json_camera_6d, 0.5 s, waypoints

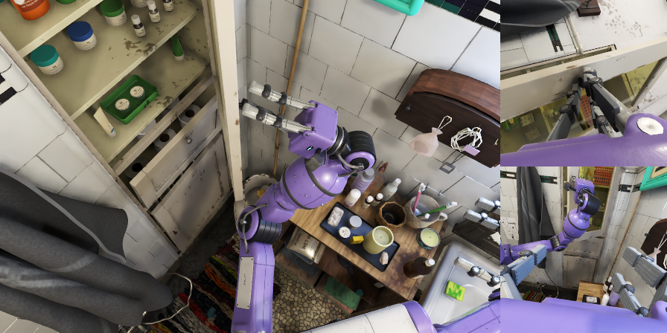R 449 139 710, -85 -40 34, 53 -70 48, 128. L 5 -119 641, -89 -35 -28, 40 -33 -86, 12. Camera 1224, 0 -46 -89
{"right": {"position": [0.449, 0.139, 0.710], "rotation": [-0.046, -0.589, -0.807, 0.527, -0.700, 0.481], "gripper": 0.128}, "left": {"position": [0.005, -0.119, 0.641], "rotation": [-0.210, 0.876, -0.434, 0.401, -0.328, -0.856], "gripper": 0.012}}

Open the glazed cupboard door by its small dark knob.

{"right": {"position": [0.450, 0.138, 0.710], "rotation": [-0.045, -0.583, -0.811, 0.524, -0.705, 0.478], "gripper": 0.128}, "left": {"position": [0.019, -0.125, 0.641], "rotation": [-0.217, 0.870, -0.442, 0.411, -0.330, -0.850], "gripper": 0.010}}
